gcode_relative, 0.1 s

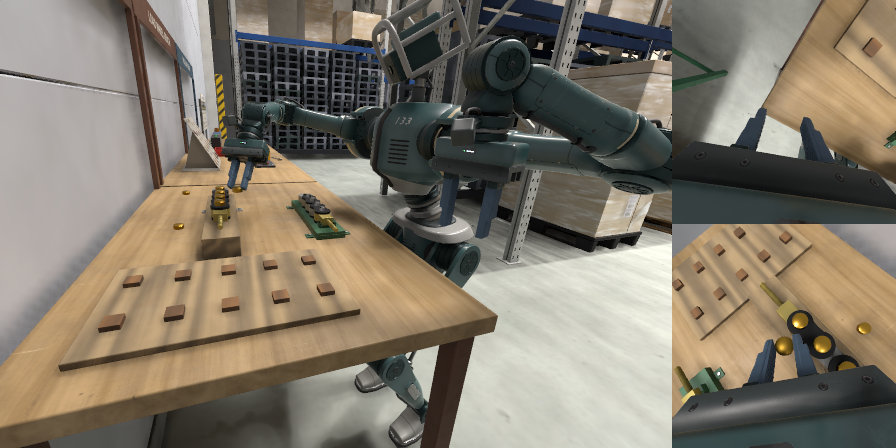R 539 -59 132, 37 47 -80, 79 -61 1, 25. L 302 449 164, 0 -1 -100, 20 -98 1, 48. Base. Camera 674 740 307, -44 -83 -33, -89 46 4

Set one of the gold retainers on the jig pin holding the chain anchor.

T1 G91 G1 X-23.6 Y5.0 Z-1.0 A-0.1 B-0.3 C4.0 S0.0
